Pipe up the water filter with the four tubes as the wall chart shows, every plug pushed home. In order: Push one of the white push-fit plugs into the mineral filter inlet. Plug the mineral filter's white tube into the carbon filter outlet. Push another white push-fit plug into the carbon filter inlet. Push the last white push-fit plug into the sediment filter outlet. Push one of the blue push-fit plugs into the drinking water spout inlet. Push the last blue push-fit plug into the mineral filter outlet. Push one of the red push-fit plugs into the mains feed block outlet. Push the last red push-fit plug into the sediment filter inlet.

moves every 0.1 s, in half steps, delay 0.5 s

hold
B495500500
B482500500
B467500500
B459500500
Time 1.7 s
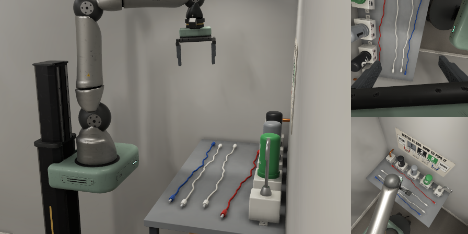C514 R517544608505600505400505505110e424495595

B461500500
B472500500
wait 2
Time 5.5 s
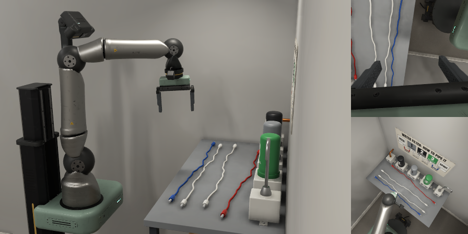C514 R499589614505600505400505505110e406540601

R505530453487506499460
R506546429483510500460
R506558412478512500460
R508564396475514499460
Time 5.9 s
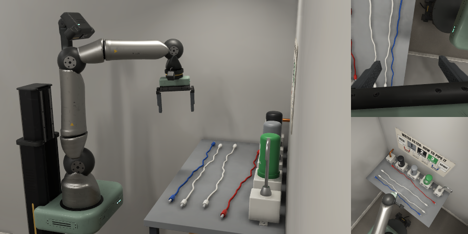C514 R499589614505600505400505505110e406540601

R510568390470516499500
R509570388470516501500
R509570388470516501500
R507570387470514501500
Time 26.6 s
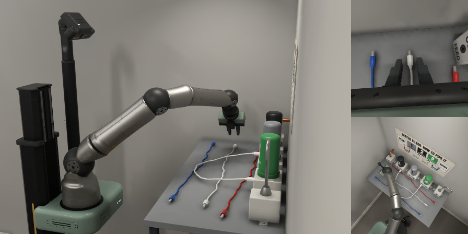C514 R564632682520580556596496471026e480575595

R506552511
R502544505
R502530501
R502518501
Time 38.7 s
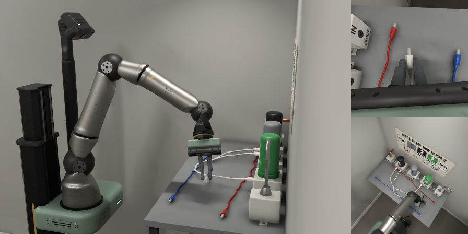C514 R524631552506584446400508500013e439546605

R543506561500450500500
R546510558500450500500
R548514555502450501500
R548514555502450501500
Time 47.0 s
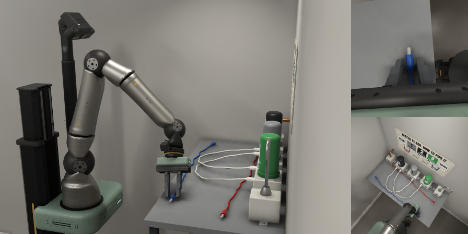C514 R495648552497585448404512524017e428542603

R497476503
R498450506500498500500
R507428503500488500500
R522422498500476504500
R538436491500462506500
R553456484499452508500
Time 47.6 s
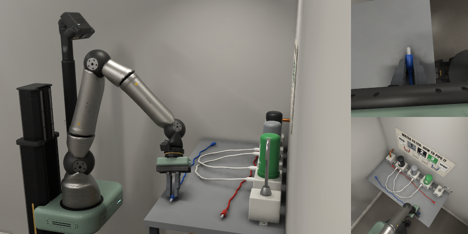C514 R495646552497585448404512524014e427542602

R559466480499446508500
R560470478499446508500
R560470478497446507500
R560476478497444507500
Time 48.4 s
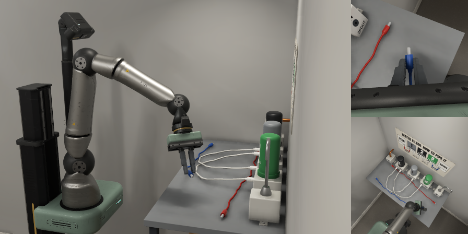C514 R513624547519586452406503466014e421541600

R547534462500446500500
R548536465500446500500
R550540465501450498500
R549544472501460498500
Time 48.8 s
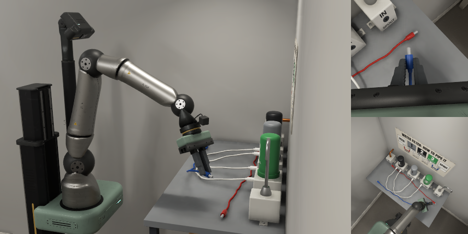C514 R523624541533586462425500434014e425542599

R542542480500474500500
R532534489500486500500
R517520496
hold
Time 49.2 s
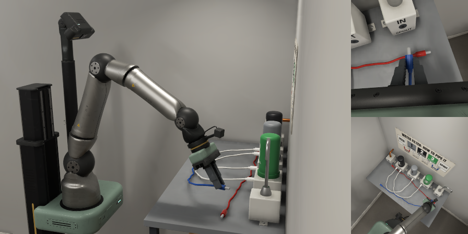C514 R535633532547586480461500408014e438546589

hold
R500500500
hold
hold
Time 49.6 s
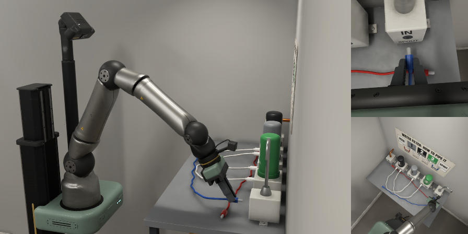C514 R542640529549586486473500404014e446550582

R507500498
R515500495501498503500
R519500494
R517502494
R517500496
R514500497
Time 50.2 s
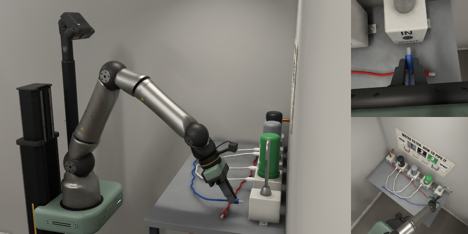C514 R542640529549586486473500404014e446550582

R517500496
R519500494
R526500493
R529502492
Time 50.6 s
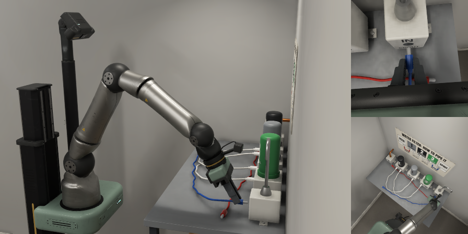C514 R546640528548586487473500404014e450552581

R531502491
R526502493
hold
hold
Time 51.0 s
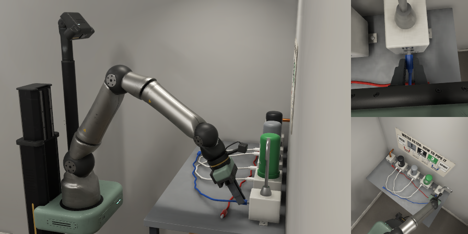C514 R550640527548587487473500404013e452554580

R517500496
R507500498
R502500501
R500500500
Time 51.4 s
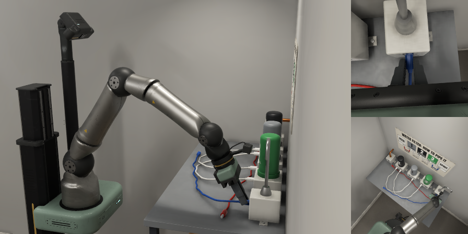C514 R551640526546588488474501404013e454555580

R499500502
hold
hold
R500500500500500500513
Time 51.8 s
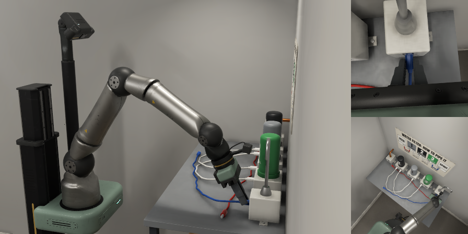C514 R551640526547587487473500404013e453555580

hold
hold
R500496500
R494480504
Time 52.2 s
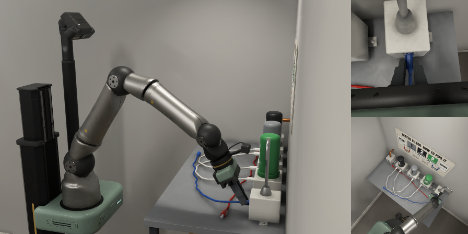C514 R551640527548586487473500404013e453554580

R486460514500496500500
R478454541500486500500
R474458569498476499500
R474474597498466499500
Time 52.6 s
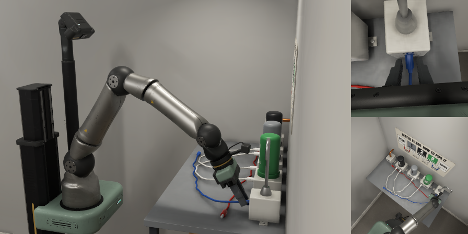C514 R551640527548587486473500404026e453554580

R476492613498460499500
R478502618500458500500
R478504620500456500500
R478504620500456500500
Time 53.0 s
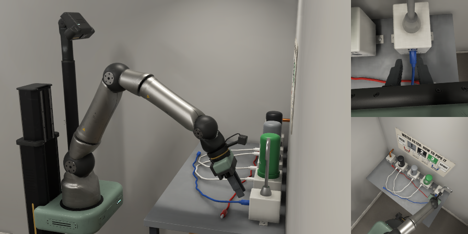C514 R548633531549586489478500402026e447551583

R475502621501458498500
R475502621499458497500
R476502619499456497500
R476502619500456500500
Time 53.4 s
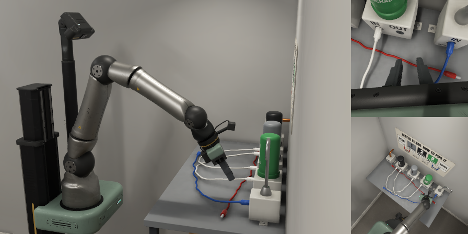C514 R542630558551586504510498401026e435545589

R474500619500458500500
R474502619501458498500
R474502619501456498500
R474502619501456498500
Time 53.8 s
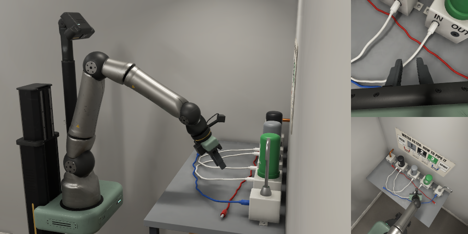C514 R538631581549585517538497408026e429543593

R474502619501456498500
R473502616501458498500
R474502614501458498500
R475500604501462498500
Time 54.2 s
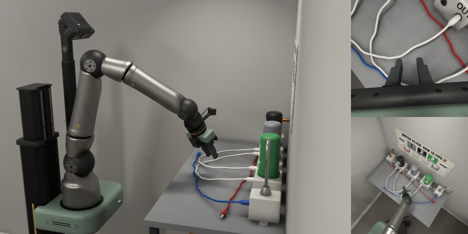C514 R532631611541585534569496428026e426542597

R480500591500468500500
R482500568502474501500
R489502545503482499500
R494500521
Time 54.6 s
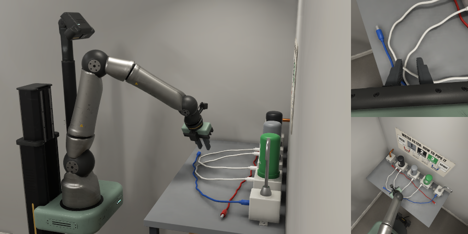C514 R526632637529584545589494454026e429542599

R499500508500498500500
hold
hold
hold
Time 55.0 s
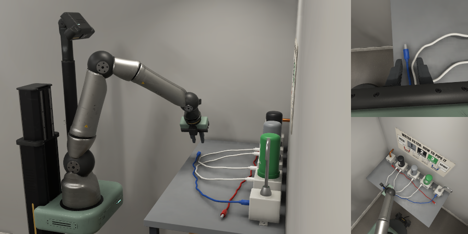C514 R522632654518584551596494474026e433543601

hold
R501500498
hold
hold
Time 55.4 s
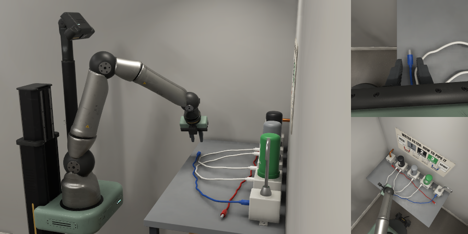C514 R521632657517584552597494478026e434544601

hold
R503514503500500500494
R503530510500502500500e516506508
R505546515
R504552517500502500500
R505552510
R502544505
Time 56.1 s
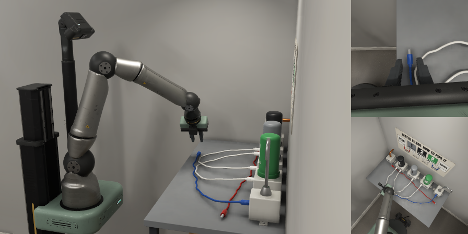C514 R521632657517584552597494478026e434544601

R500530500
R500518500
hold
hold
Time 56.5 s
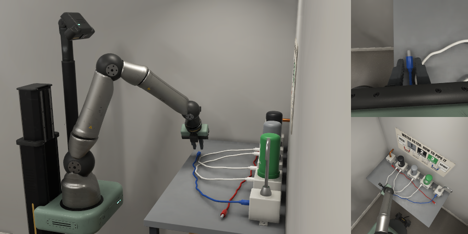C514 R523643660517584552597494476020e439546602

hold
R500500500
R500500500500500500479
hold
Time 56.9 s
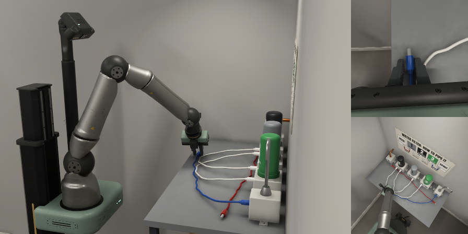C514 R523649660518584551597494476020e444547602

hold
hold
hold
hold
R485484501500504500500
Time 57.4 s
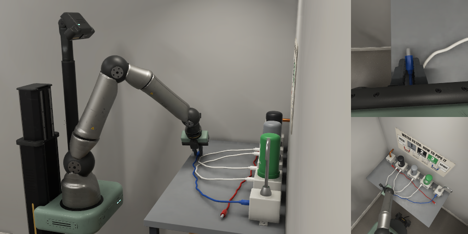C514 R523648660518584551597494476014e444547602

R467466496499508502500
R460456476501520503500
R463456452501536503500
R464458433502546505500
R468464426502550505500
R476468416502552505500
R485470411502552505500
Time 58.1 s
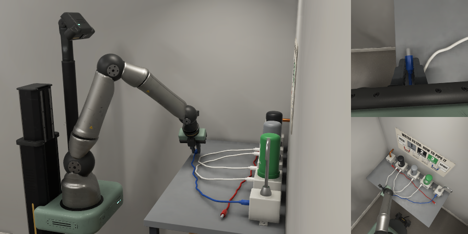C514 R518644659520584551596495472014e434544602

R501476396501550503500
R517482382500550500500
R526484377500548500500
R528486376497548501500
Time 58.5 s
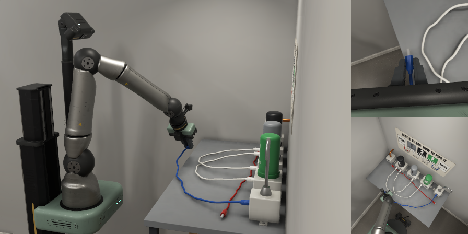C514 R511635644534584543580498440014e412540603

R526486375497548501500
R526486375500548500500
R527486373500548500500
R533488375498548499500
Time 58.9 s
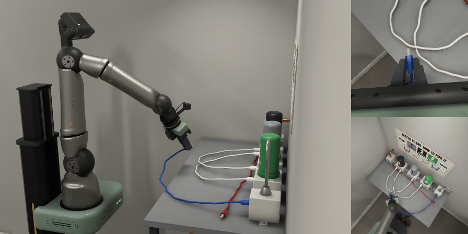C514 R512630620547584528551501414014e403540604

R550502391498542499500
R572518408498534499500
R590532427498528499500
R599538443500522500500
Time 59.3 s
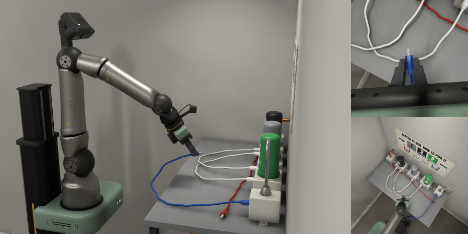C514 R517626593553584510516501401014e406540603

R593544458500516500500
R578546470498512499500
R556540483498508499500
R537532493500506500500
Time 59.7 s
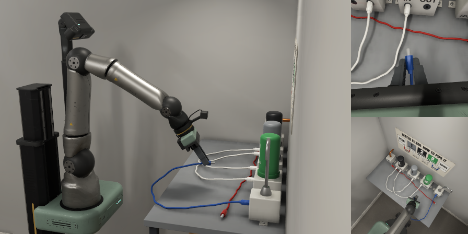C514 R530628569554584493486500401014e422541595

R520516499
hold
R500500500
hold
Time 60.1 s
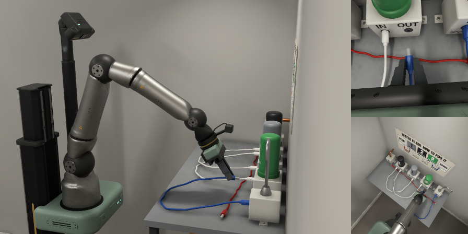C514 R548637560552584486474500403014e441547588

hold
R507500498499502502500
R517502496501504503500
R519502494
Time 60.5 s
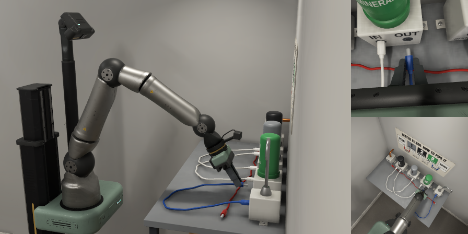C514 R552640559552584485473500404014e444548588

R517500496
R516500498
R517500496
R517498494
R522500493
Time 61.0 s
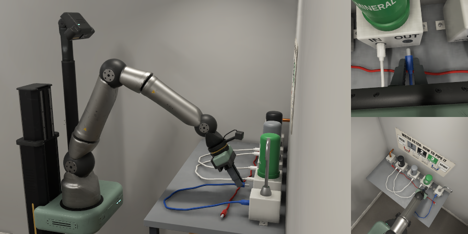C514 R554641559550585485471500404014e447550587

R526500493
R529500492
R531502491
R527500491
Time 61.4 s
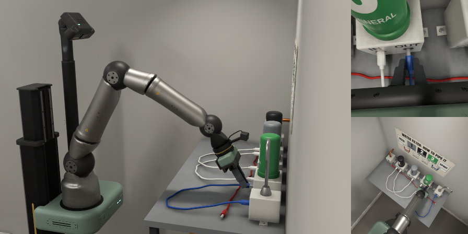C514 R557640558550585485471500404014e449551587

R529500492
R526500493
R517500496
R508500497
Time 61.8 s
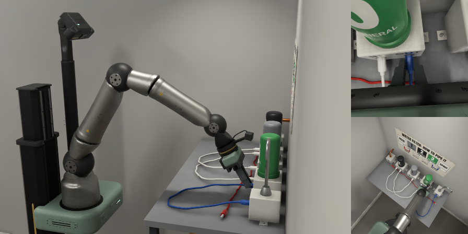C514 R560640557549586485471500404014e452553586

R503500499
R500500500
hold
hold
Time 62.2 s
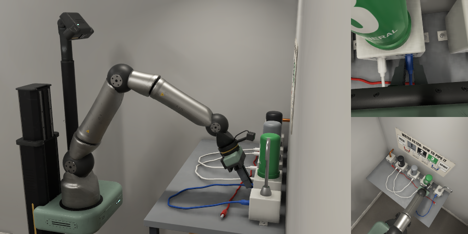C514 R560640557548587486471500404013e452553585

hold
hold
R498498499
hold
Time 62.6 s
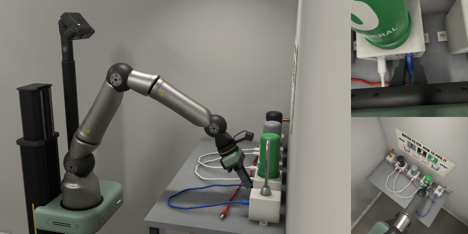C514 R560641557550585485471500404013e451552586

hold
R500500500500500500513
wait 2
R499496502
R493478506
R485458516499496502500
R478452547497484503500
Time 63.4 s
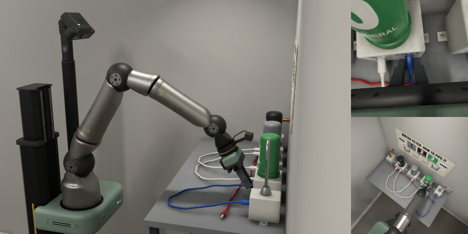C514 R560641557550585485471500404026e451552586

R476462581496472505500
R477480611495462507500
R483496624495456507500
R496502629493452508500
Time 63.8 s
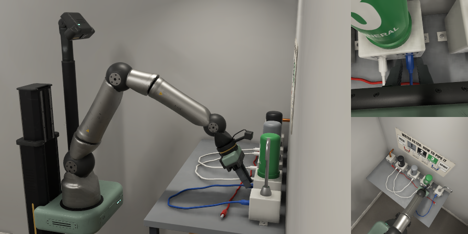C514 R559639558550585485471500404026e450551587

R508502630493452508500
R521504630493450506500
R531504627492448505500
R534502624490450505500
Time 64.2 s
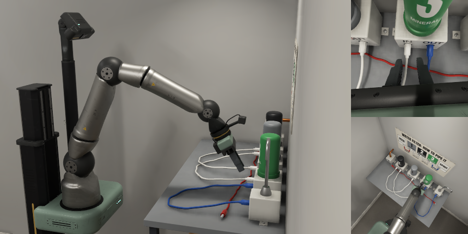C514 R554631574550586492490497401026e442547591

R533502626490450503500
R536502625491450501500
R544504622491450501500
R555502615491452501500
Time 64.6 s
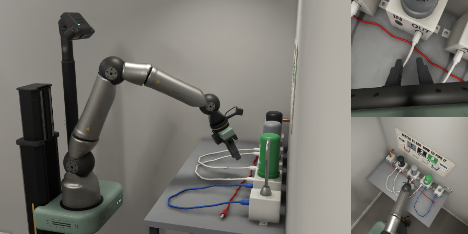C514 R557631606545589507532491406026e447549595

R567502605492454499500
R568502590493458497500
R563502576493464497500
R550500555495474496500
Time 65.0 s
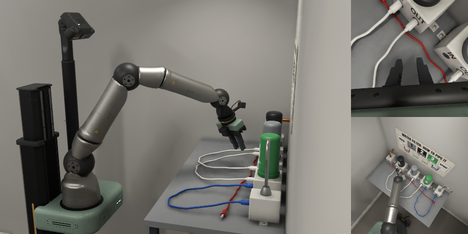C514 R565632634538591516566485426026e461557599

R534502539497484497500
R516498519501492498500
hold
hold
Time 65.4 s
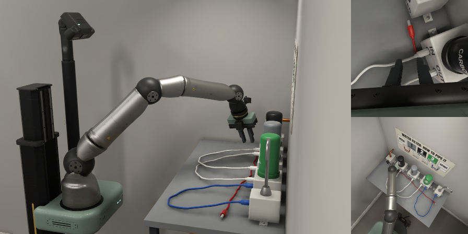C514 R579632656531593521587481454026e480575609

hold
R506514502500500500493
R510530506
R514546509
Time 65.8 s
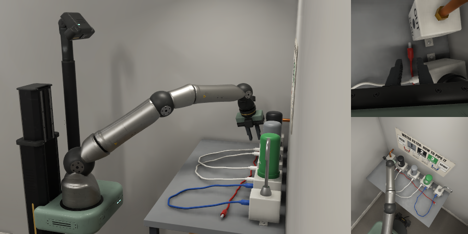C514 R585632663530593523591480464026e485582613

R515550510
R515550506
R512544502
R507530498
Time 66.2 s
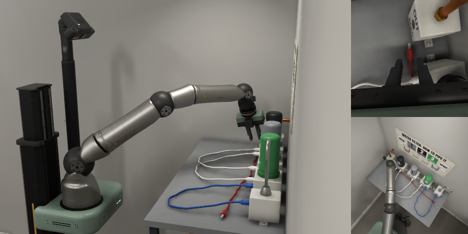C514 R586634663530592523591479464019e486584614

R503518499
R501506498
hold
hold
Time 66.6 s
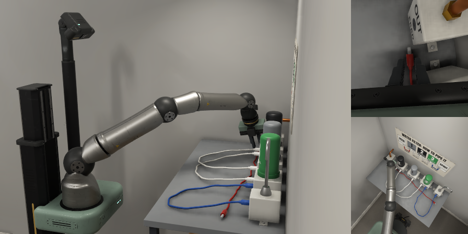C514 R589645665530593523591480464019e489589615

hold
R500500500500502500480
hold
hold
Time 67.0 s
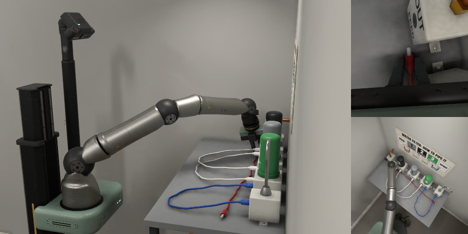C514 R590648665530592523591479464019e489590615

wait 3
R483486506499502502500
R465472512501506503500
R466468517503520508500
R474478518507534515500
R483486521512542520500
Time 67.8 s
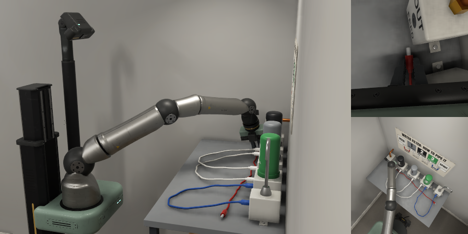C514 R590648665530592523591479463014e489590615

R488488519514546518500
R493492519517546517500
R493492519517546517500
R495492519518546515500
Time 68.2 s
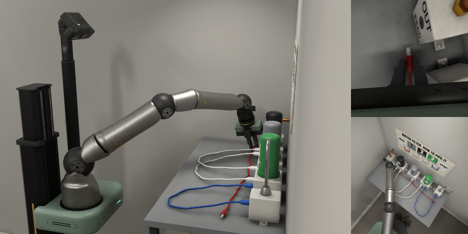C514 R584644667529593522588483456014e485584615

R493492523518546513500
R494490521522546510500
R495490519522546509500
R497490518523546507500
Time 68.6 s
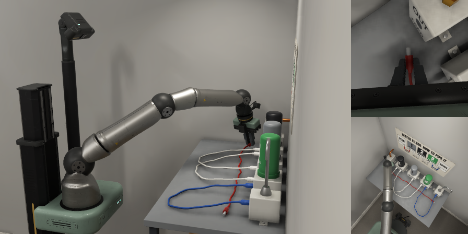C514 R581641672524594524566502425014e485586620

R497490520524548505500
R501494520524548505500
R506496517523546502500
R518506515520540499500
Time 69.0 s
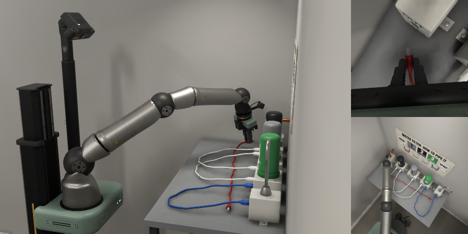C514 R580639676524592530535520409014e484583621

R525512512519536496500
R526516506514528497500
R520510503510518497500
R510506502504510500500
